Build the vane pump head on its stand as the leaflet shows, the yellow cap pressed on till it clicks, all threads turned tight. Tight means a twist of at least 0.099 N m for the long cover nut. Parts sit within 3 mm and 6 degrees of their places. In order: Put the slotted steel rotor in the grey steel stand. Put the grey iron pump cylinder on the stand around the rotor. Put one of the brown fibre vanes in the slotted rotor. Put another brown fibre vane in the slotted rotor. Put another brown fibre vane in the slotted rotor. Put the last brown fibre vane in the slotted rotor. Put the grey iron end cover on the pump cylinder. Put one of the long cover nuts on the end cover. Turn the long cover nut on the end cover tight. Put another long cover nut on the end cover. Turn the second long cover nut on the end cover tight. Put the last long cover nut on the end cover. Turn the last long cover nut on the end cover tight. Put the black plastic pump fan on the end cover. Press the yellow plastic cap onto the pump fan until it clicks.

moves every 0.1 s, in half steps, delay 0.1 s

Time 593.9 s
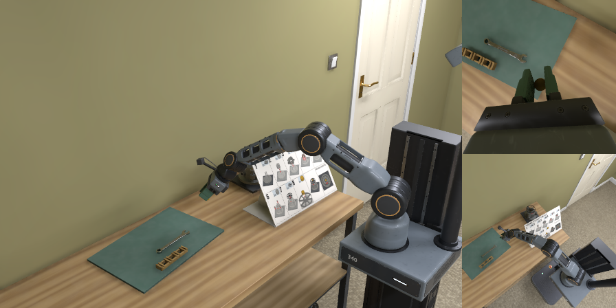C526 R470738649435576504506500600021e568664613

R571414543500512497500
R575420555500514497500
R577426563500516500500
R579430572500518500500
R583432577499518498500
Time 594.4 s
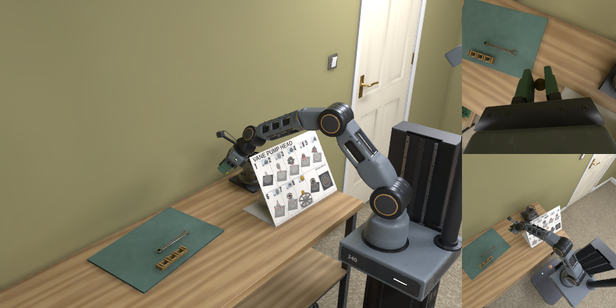C526 R491714664437576513520500598021e587644612

R583432580499518498500
R583432580500518500500
R584432578502520499500
R583432577502520499500
R578436573500518500500
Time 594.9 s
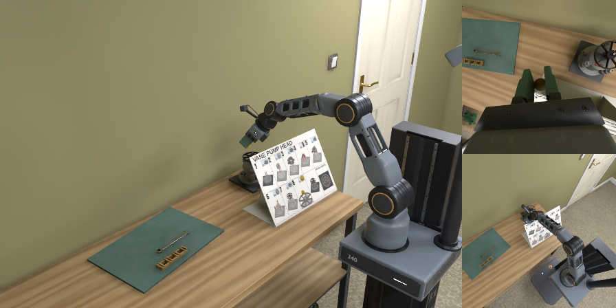C526 R511698683440576522535500594021e598638613

R571442568500516500500
R554456551500512500500
R536472532500508500500
R515486516
R504494505
